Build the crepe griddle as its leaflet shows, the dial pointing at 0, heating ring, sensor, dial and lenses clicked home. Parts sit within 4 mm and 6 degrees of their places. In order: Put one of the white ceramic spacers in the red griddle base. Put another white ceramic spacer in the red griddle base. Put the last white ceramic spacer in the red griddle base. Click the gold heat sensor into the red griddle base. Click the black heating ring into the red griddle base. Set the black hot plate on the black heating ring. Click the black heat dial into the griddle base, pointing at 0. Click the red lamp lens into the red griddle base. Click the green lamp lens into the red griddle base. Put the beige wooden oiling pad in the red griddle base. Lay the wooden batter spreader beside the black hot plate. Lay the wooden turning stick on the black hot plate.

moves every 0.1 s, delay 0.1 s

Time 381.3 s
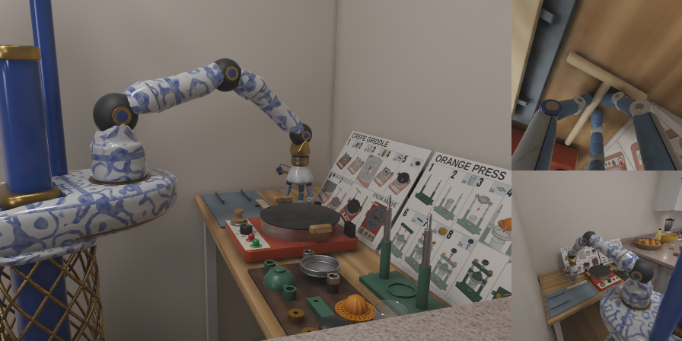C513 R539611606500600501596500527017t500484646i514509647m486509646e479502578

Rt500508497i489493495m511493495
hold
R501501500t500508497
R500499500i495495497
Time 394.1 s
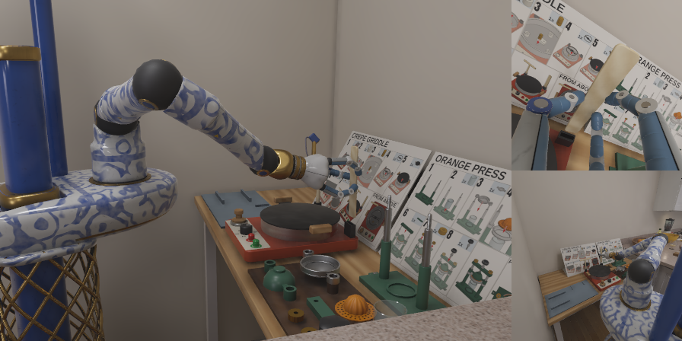C513 R564567524593524526527500404031t500472646i519511645m482511645e454506465

R504505500500500502500
R508510500500500504500t500510497m498494499
R509512500500500504500
R506511501501500501500
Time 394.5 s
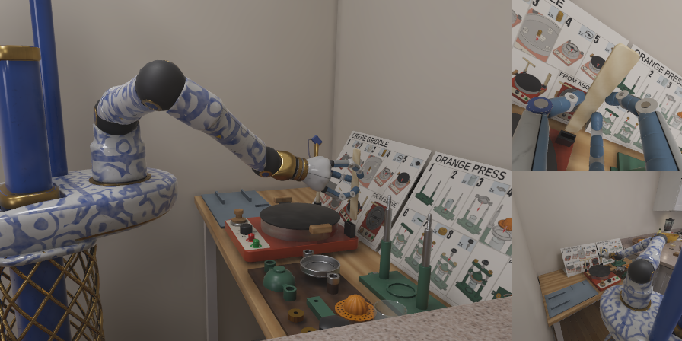C513 R566570524593527526527501404031t500472646i519511645m482511645e456507466

R500508500502500497500
R494505499502500494500
R495502499501500495500
R498500499
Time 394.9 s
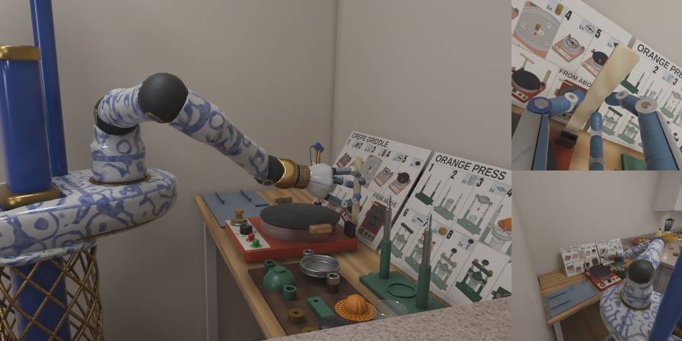C513 R566573524593524526527502404031t500472646i519511645m481510645e456514464

hold
hold
hold
hold
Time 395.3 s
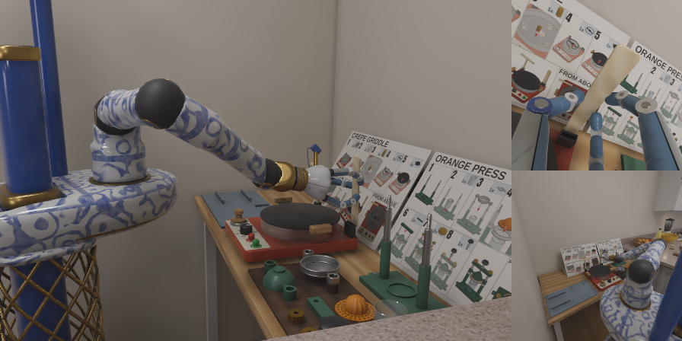C513 R566573523594522527527502404032t500472646i519511645m481510645e455515464

R500499500
hold
hold
hold
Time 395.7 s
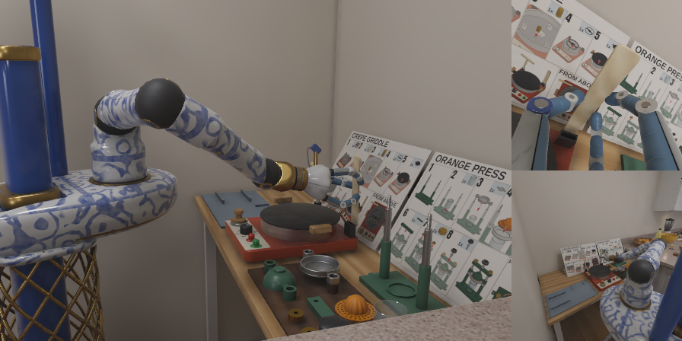C513 R566573523594522527527502404032t500472646i519511645m481510645e455515464

R495506500500499494500
R491513500501499490500
R493515499501497493500
R498515500500495497500
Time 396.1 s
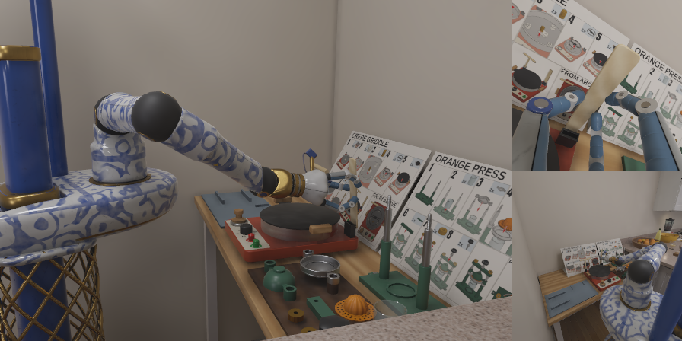C513 R564577523595514528528500404032t500472646i519511645m481510645e451527461

R500510500500496499500
hold
Ri500494499m500495499
hold
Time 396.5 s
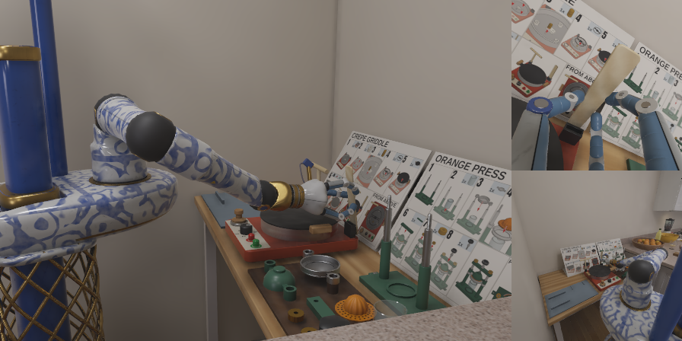C513 R563580523594512532533499405032t500472646i519511645m481511645e450531460

hold
R500500500
R500501500
hold
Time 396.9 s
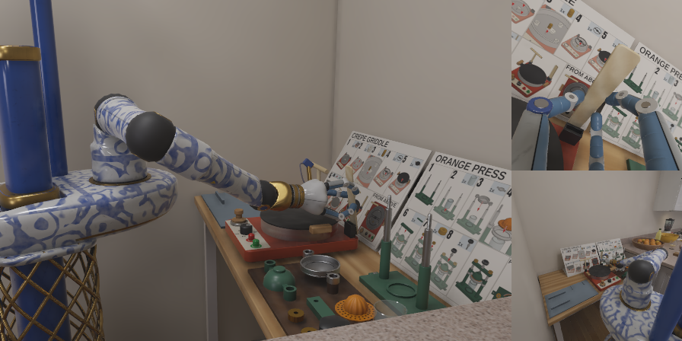C513 R563580523594512532533499405032t500472646i519511645m481511645e450531460

hold
hold
Rt500505498i500497499m500497499
Rt500499500i499500500m499500500
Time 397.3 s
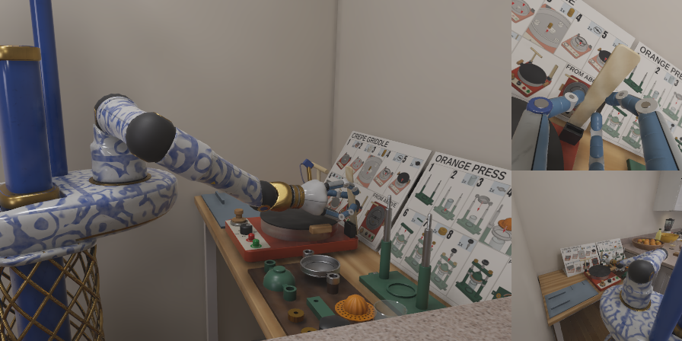C513 R563580523594512532533499405032t500472646i519511645m481511645e450531460

Ri501500500
Rt500499500i502501500m498501500
Rt500498500i503501500m497501500
Rt500497500i503501500m497502500
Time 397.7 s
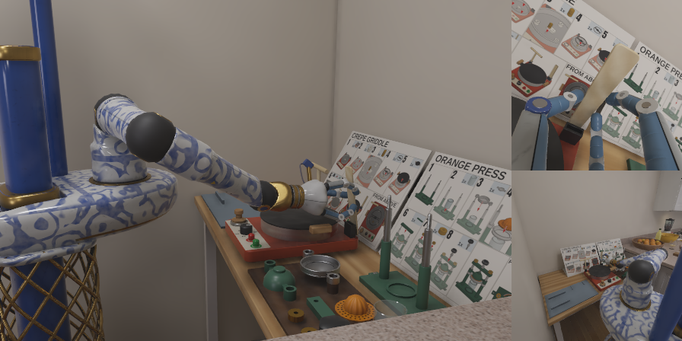C513 R563580523594512532533499405035t500470647i520512645m480511645e450531460

Rt500492500i510505501m491506501
Rt500494500i510505501m491506501
Ri509505501m492505501
Ri505503501
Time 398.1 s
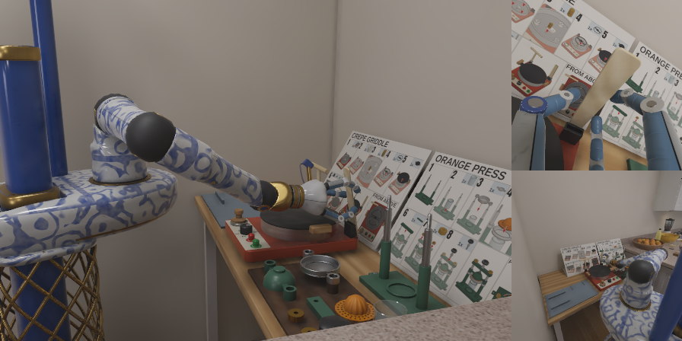C513 R563580523594512532533499405050t500464647i527515646m473516646e450531460

R496499499
R490497497
R485494496
R482491495m499501500
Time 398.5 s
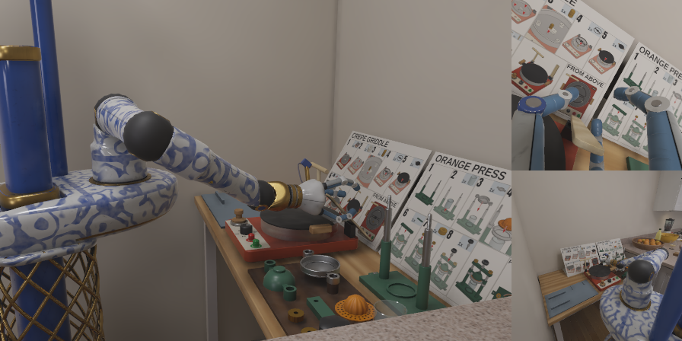C513 R561580523594513532532499405057t500463647i532518646m469518646e449530459

R482485495499500502500
R484477495498500506500
R484470495498500509500
R483466495497500511500
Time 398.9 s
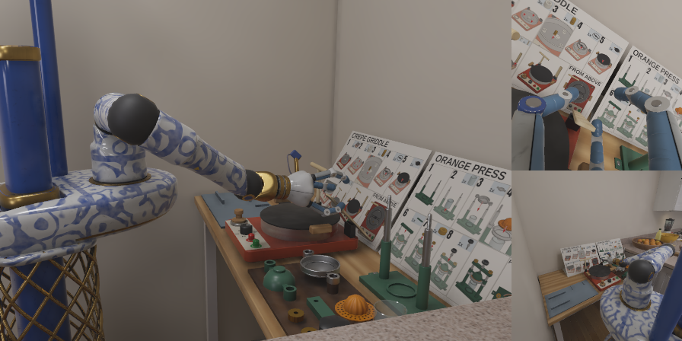C513 R553572520593519532532500405058t500463647i532518647m468519646e441512458

R484470496497500510500
R488477498498499508500
R493486498499499505500
R498493499499500502500
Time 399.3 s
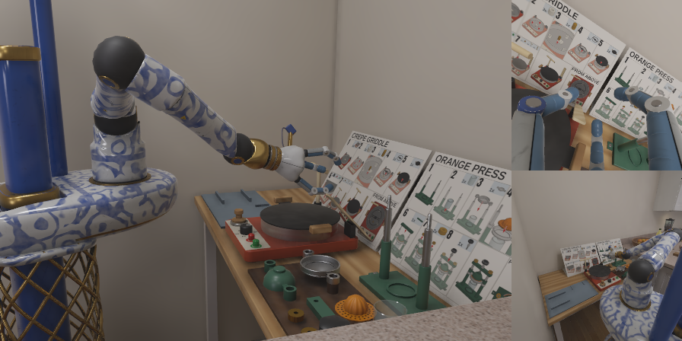C513 R547561519590531531532501405058t500463647i532518647m468519646e437494461

hold
hold
hold
hold
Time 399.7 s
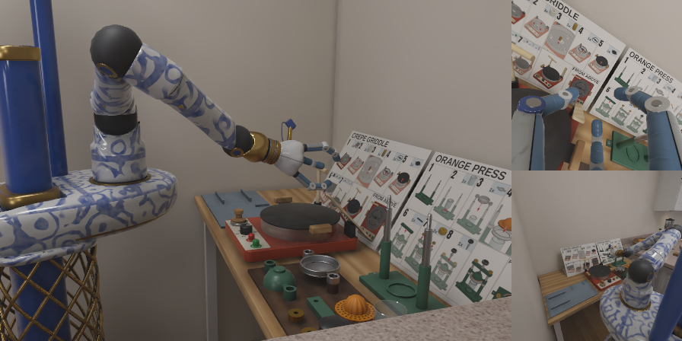C513 R546559519589533531532500405058t500463647i532518647m468519646e436491463

R499501500495497500500t500503500i498499500m502499500
R499502500489493499500t500505500i496498500m503498500
R498504500483490499500t500505500m503498500
R498505500479488499500t500505500i496498500m503498500
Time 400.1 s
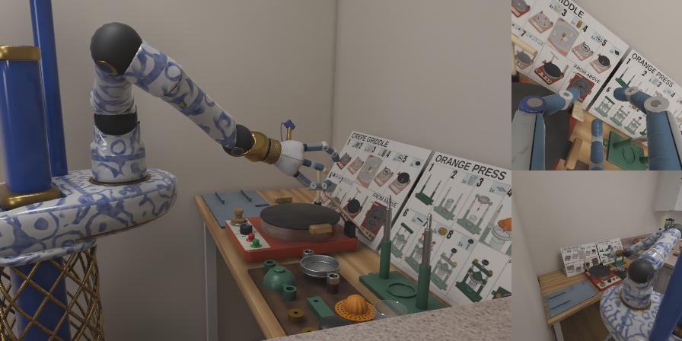C513 R546560519588535532537493407054t500465647i530518647m469518646e436490463

R498505501477487499500t500505500i496498500m503498500
R498505500477486500500i496498500m503498500
R497505500477486500500m503498500
R497505501476486499500t500502500m501499500
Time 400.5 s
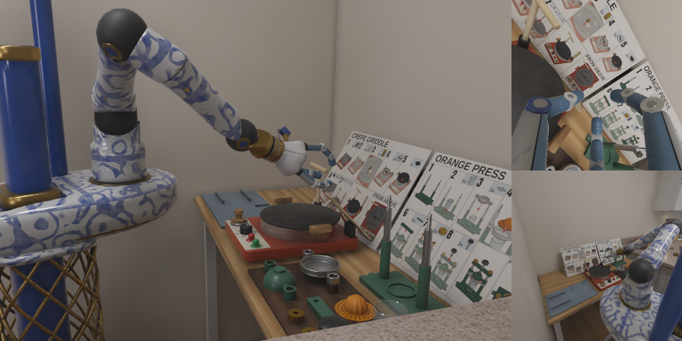C513 R545563519582546535553463424044t500471647i526515646m473516646e438482469

R498505501476487499500t500505499i494496498m505497499
R498505501476487500500t500501500i500499500m500500501
R497506501476486500500t500499500i501500500m501499500
R498507501476486499500m500500501
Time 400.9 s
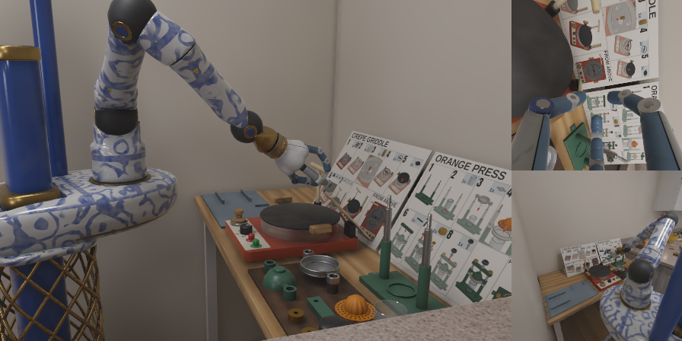C513 R543566519574559532567438459037t500474646i522513646m476514646e443472480

R499507501476487499500
R500508502476487500500
R502512503476487500500
R505514503478488500500
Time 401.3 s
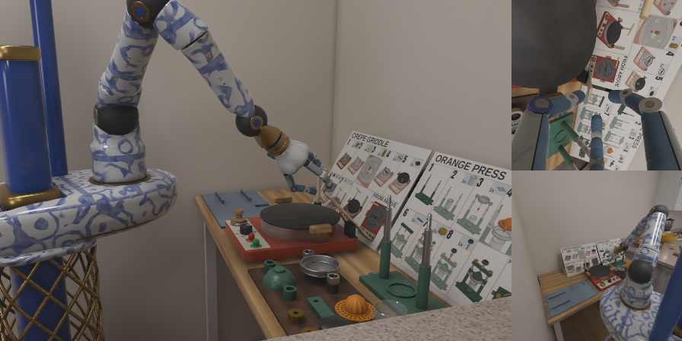C513 R543569519569567525571430494040t500472646i524514646m476514647e448465491

R510514504486492500500
R511514503494497500500
R507509501
hold
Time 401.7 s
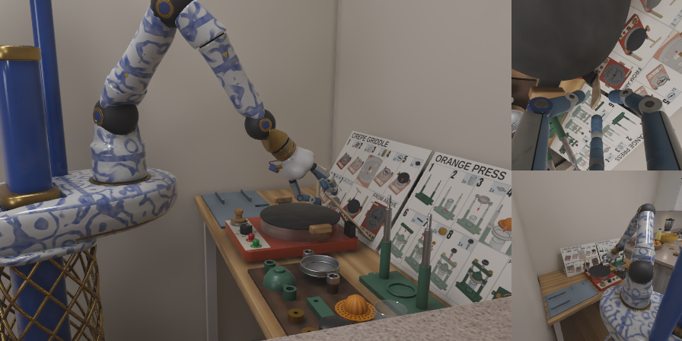C513 R546575520567572519569430519039t500472646i524514646m476514647e457465502

R500500501
hold
R502501500t500502500i498499500m503498500
R508506501t500508500i493496500m508496500
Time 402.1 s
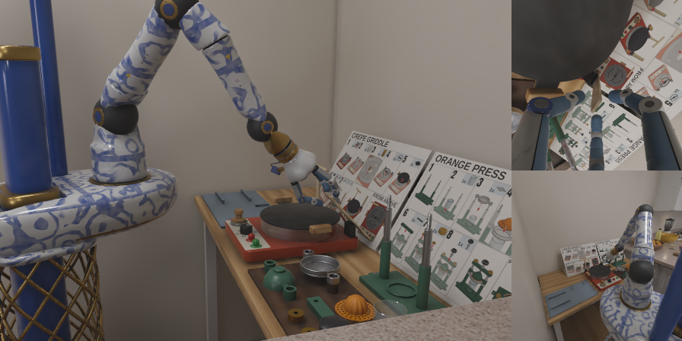C513 R547576521567572519570431519039t500472646i524514646m476514647e458465503

R514511502t500512500i490495500m511494499
R512509502t500512500i490495500m511494499
R505503501t500510500i490494500m505497500
Rt500505500i496497500m504498500
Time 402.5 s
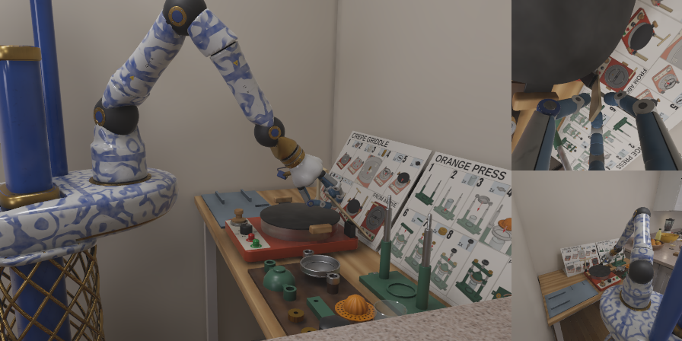C513 R552580521567572519570431519016t500485647i515509646m487508646e463469503

R500500500t500503500i496497500m504498500
Rt500502498i497498498m504498498
R500498500t500506496i492495495m508495495
R499489501499500503500t500510494i488493492m511493492
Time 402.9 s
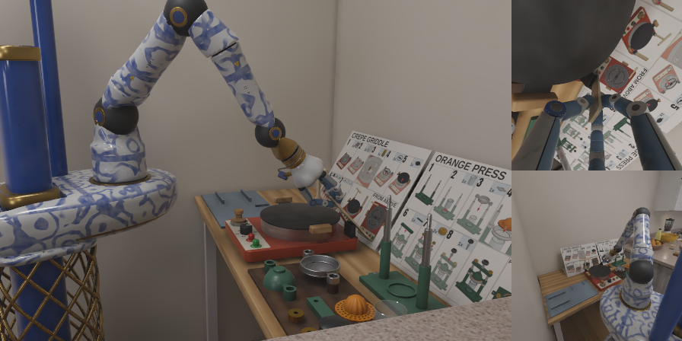C513 R552580521567572519570431519008t500488646i510506646m490507646e463469503

R499479502498499507500t500510495i490493494m509493494
R503471502496499511500i494494496m506494496
R508467502495500514500m505494497
R511468502495500516500t500510495i495493496
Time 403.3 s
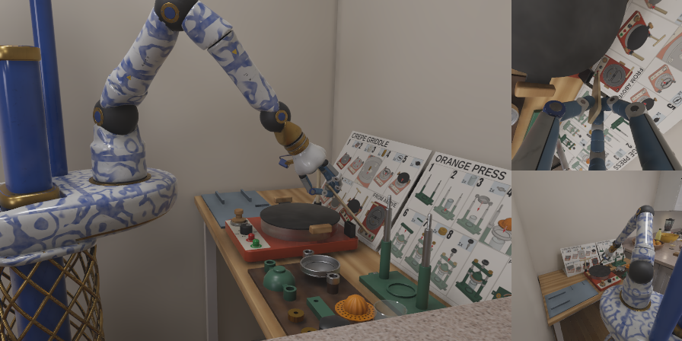C513 R552570522557581515578441522002t500489645i506505644m494506644e456466499

R512472503496500516500
R513476504496500516500i496493496m504493496
R514480504495500517500
R514483505495500517500
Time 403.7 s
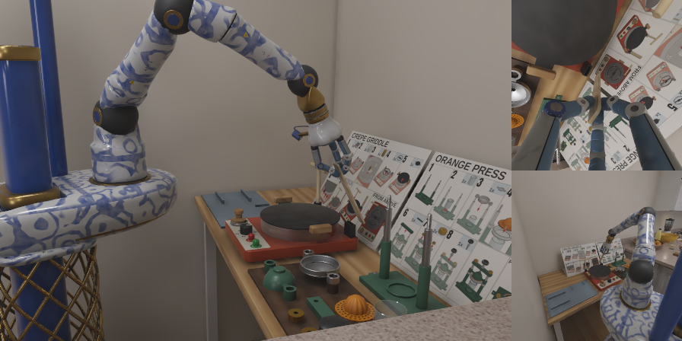C513 R556560523539591511588460524002t500489645i507505644m494505644e460469499

R514486504495500516500
R514490504495500516500i496493497m503493497
R514495504495500516500
R512499504495500513500
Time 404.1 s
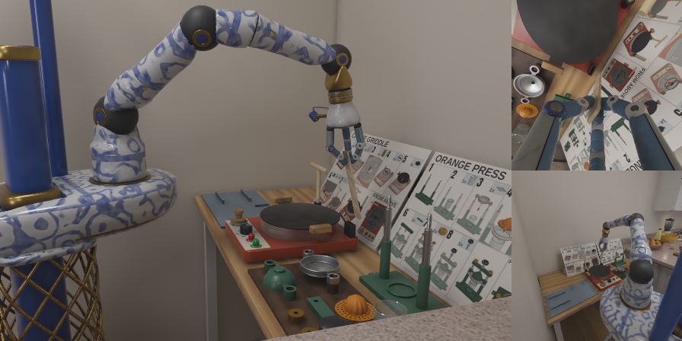C513 R562553524512599504596488526002t500489645i507505644m494505644e477482509

R507501503496500509500i497492496
R503501502498500505500
hold
Ri497492497m502492498
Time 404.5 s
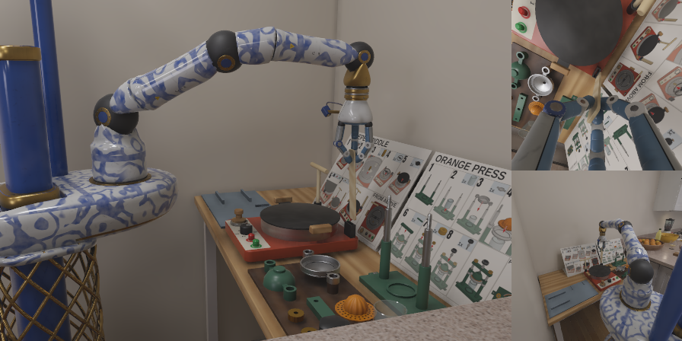C513 R564553525500600501596500527002t500489646i507505644m493505644e484489516

hold
R500500500499500500500
R502501500498500502500
R503503501498500504500
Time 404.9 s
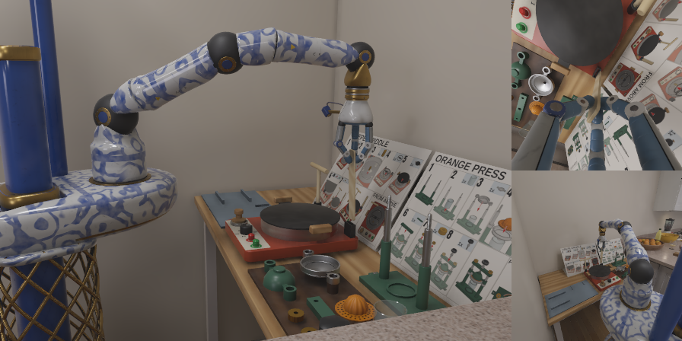C513 R564553525500600500596500527002t500488646i507504644m493504644e484489516

R502504502498500504500t500511494i498492497m501493497
R501504501
R500502500500500501500
hold
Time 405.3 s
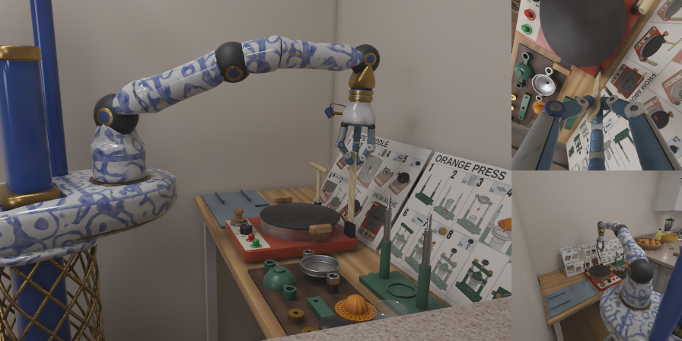C513 R565554526495600498596505527003t500488646i507504644m493504644e487495520

hold
hold
R500499501
R501500501
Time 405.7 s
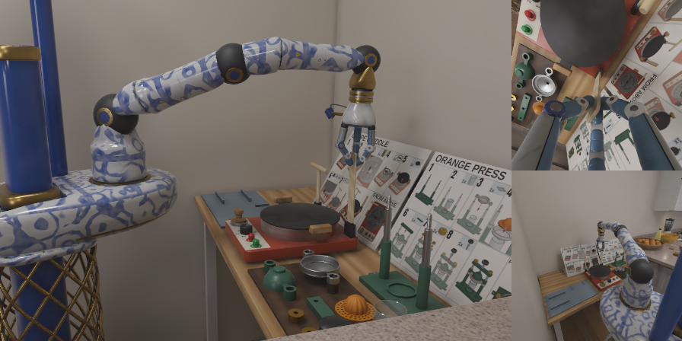C513 R565554526494600498596506527003t500488646i507504644m493504644e487495520

R500501501
R500502500t500512493i499492497m500492498
R500503500
R500505500
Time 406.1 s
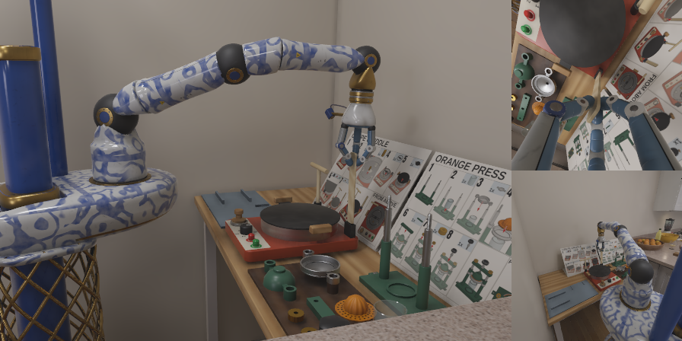C513 R565555526494600498596506527003t500488646i507504644m493504644e488496520

hold
hold
hold
R500506500500499500500
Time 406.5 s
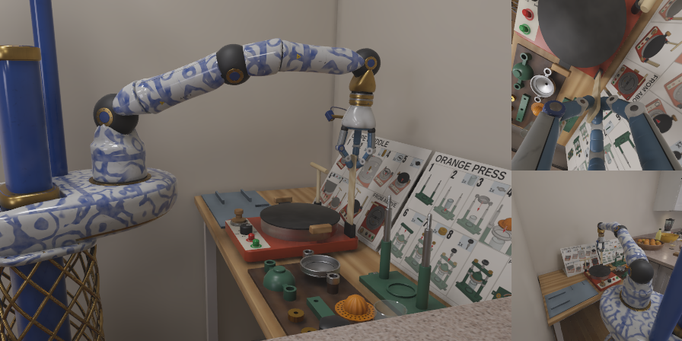C513 R565556526494600498596506527003t500488646i507504644m493504644e488496520

R500513500500498500500
R499515500500497500500
R499514500500497500500
R499510500500498500500
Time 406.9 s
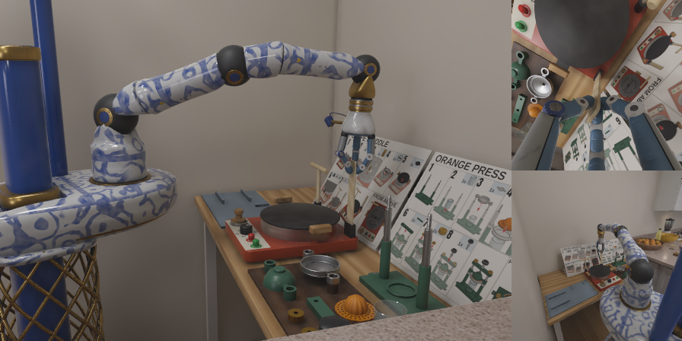C513 R565561526494600498595506529003t500488646i507504644m493504644e488497519

R500506501
R500503501500499500500
hold
Rt500510496i492495495m508495495
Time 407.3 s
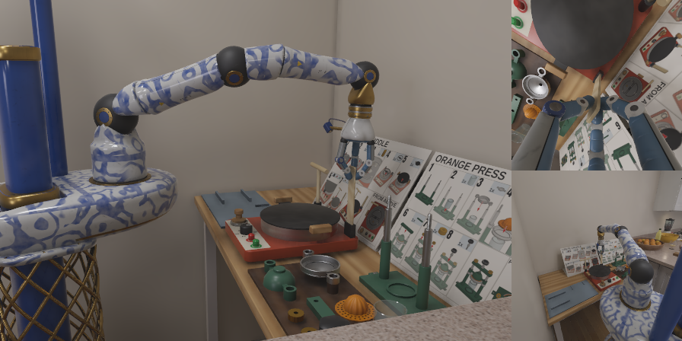C513 R565564526494600497595506531003t500488646i507504644m493504644e488497519

hold
Ri493495495
Rt500502498i499498498m501498498
Rt500490500i511505501m489505501
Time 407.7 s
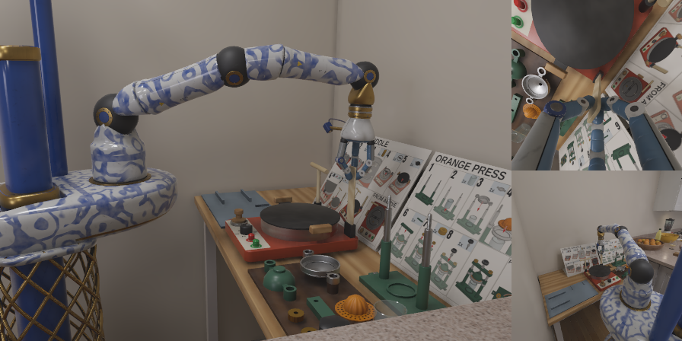C513 R565564526494600497595506532002t500489646i506505644m494505644e488497519

Rt500482501i519509503m481509503
Rt500481501i520510503m480510503
Rt500488501i513507502m487507502
Rt500496500
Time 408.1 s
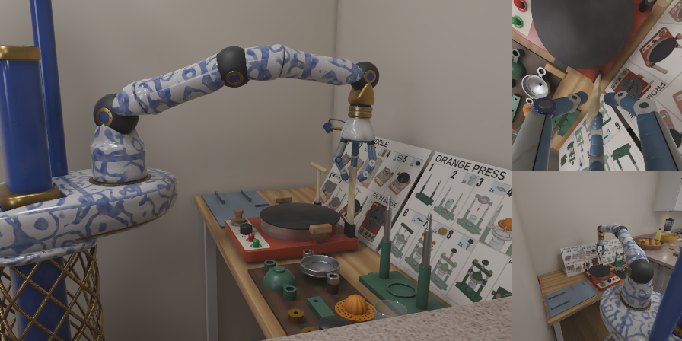C513 R565564526494600497595506532039t500471647i523513646m477513646e488497519

hold
R500498500
R500490500
R499481500
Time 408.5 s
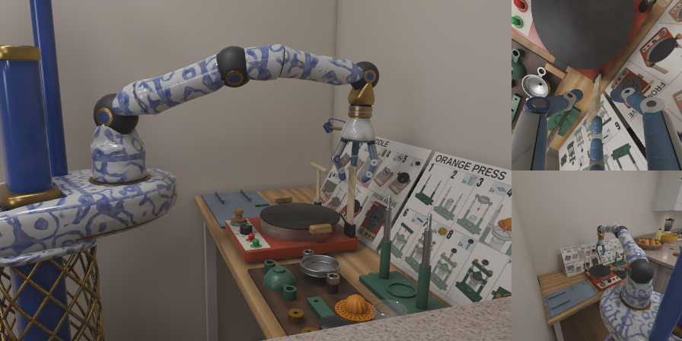C513 R565564526494600497595506532046t500469647i527515647m473515647e488497519

R498470499
R494462499
R479470498e481468484
R463482497e468456471
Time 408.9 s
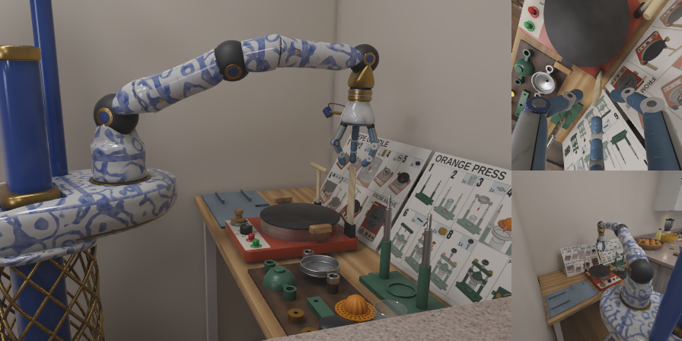C513 R563552526495600497595506532046t500469647i527515647m473515647e486493520

R455489496501500500500
R456493497
R464496497
R475497498
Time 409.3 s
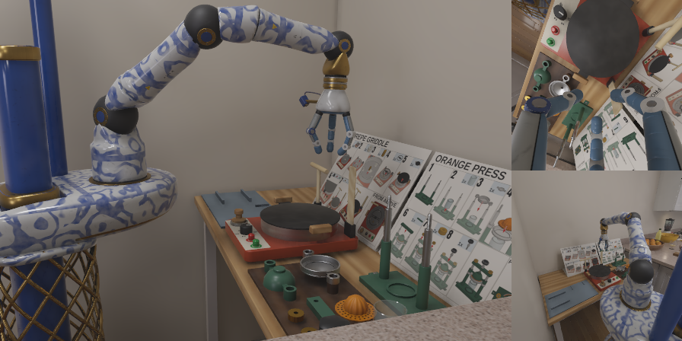C513 R544546525496600497595505532046t500469647i527515647m473515647e468471508

R487498499
hold
hold
hold
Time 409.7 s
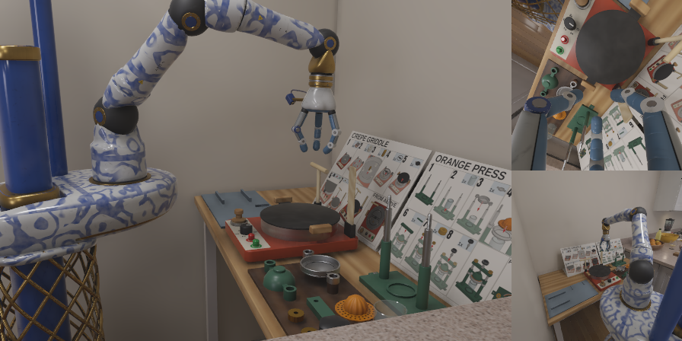C513 R539545524495600498595505532046t500469647i527515647m473515647e465468508

hold
hold
hold
hold
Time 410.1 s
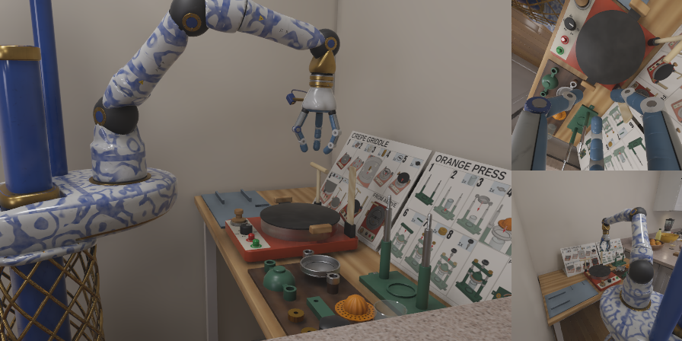C513 R539545524495600498595506532046t500469647i527515647m473515647e465469508

hold
hold
hold
hold
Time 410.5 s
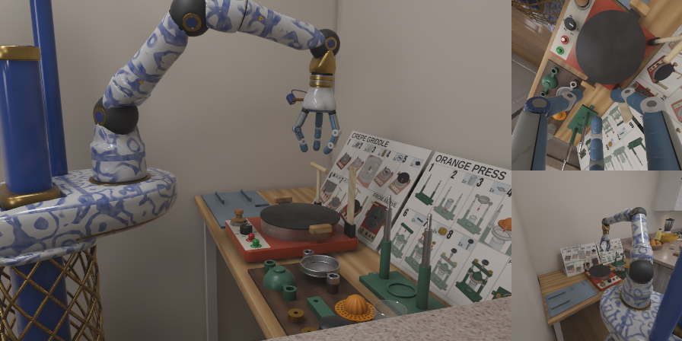C513 R539545524495600498595506532046t500469647i527515647m473515647e465469508

hold
hold
hold
hold
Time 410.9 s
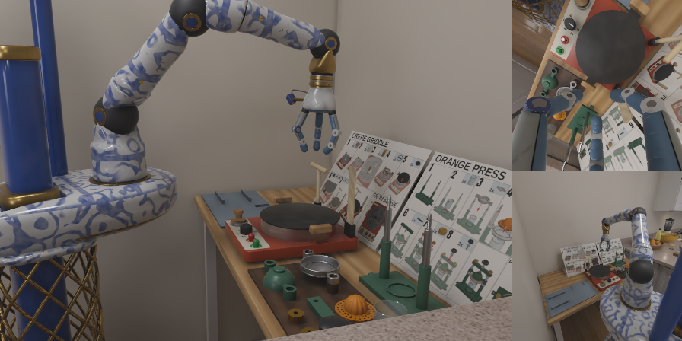C513 R539545524495600498595506532046t500469647i527515647m473515647e465469508

hold
hold
hold
hold
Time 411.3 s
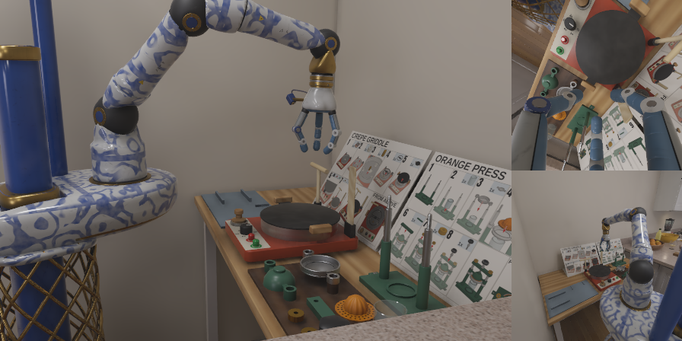C513 R539545524495600498595506532046t500469647i527515647m473515647e465469508

done
